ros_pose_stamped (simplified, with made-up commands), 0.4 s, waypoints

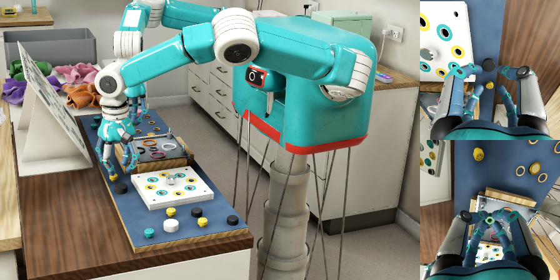R 476 -83 115, -1 0 -100, -83 56 1, 14, tips 0 -14 123, 14 0 123, 0 13 122, -13 0 123. L 567 126 86, -1 -1 -100, 71 71 -2, 41, tips 0 28 123, 27 0 123, 0 -27 123, -27 0 123. Base. Camera 847 1300 656, -37 -84 -39, -92 39 3
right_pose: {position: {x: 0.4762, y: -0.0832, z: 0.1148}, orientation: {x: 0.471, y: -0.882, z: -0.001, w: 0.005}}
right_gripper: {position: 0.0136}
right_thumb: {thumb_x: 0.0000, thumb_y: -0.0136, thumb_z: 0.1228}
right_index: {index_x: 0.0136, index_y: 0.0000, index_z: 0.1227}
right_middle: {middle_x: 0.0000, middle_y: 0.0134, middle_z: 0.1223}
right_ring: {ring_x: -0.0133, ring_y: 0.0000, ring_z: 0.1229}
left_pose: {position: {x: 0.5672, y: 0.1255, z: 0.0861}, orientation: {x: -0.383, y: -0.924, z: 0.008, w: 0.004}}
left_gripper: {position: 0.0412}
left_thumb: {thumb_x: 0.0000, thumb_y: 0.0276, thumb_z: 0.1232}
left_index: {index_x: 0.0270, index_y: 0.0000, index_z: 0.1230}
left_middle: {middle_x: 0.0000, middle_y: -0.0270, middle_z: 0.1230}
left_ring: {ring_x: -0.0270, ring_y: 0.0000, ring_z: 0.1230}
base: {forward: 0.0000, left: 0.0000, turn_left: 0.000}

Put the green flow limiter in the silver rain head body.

right_pose: {position: {x: 0.4355, y: -0.0272, z: 0.1062}, orientation: {x: 0.371, y: -0.929, z: 0.000, w: 0.006}}
right_gripper: {position: 0.0000}
right_thumb: {thumb_x: 0.0000, thumb_y: -0.0110, thumb_z: 0.1216}
right_index: {index_x: 0.0104, index_y: 0.0000, index_z: 0.1212}
right_middle: {middle_x: 0.0000, middle_y: 0.0103, middle_z: 0.1211}
right_ring: {ring_x: -0.0094, ring_y: 0.0000, ring_z: 0.1214}
left_pose: {position: {x: 0.5671, y: 0.1255, z: 0.0864}, orientation: {x: -0.383, y: -0.924, z: 0.008, w: 0.004}}
left_gripper: {position: 0.0417}
left_index: {index_x: 0.0276, index_y: 0.0000, index_z: 0.1232}
left_middle: {middle_x: 0.0000, middle_y: -0.0276, middle_z: 0.1232}
left_ring: {ring_x: -0.0276, ring_y: 0.0000, ring_z: 0.1232}
base: {forward: 0.0001, left: 0.0000, turn_left: 0.000}
